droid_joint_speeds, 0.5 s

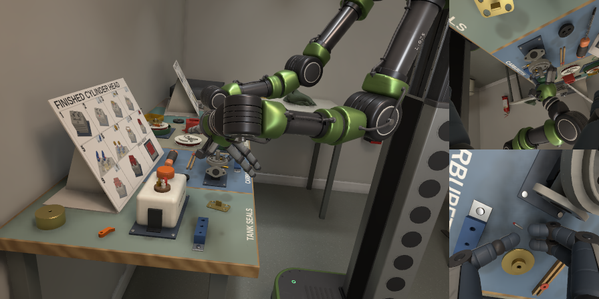R joints -29 30 50 -2 -111 -7, 530 36 13, 10 11 -99, 81 57 15, 10, tips 0 -14 129, 12 13 131, -12 13 131. L joints 28 10 87 68 -90 140, 515 253 144, -9 -68 -73, 86 -42 28, 126, tips 0 103 127, 12 -103 129, -12 -103 128. Torso joints 755. Base. Camera 480 1009 426, 4 -94 -34, -99 -7 9

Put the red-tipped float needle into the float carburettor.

[0.00, 0.07, -0.18, 0.00, 0.08, 0.00, 0.92, 0.000, 0.000, 0.000, 0.000, 0.000, 0.000, 0.000, 0.000, 0.000, 0.00, 0.00, 0.00, 0.00, 0.00, 0.00, 0.00, 0.000, 0.000, 0.000, 0.000, 0.000, 0.000, 0.000, 0.000, 0.000, 0.000, 0.000, 0.000, 0.000]
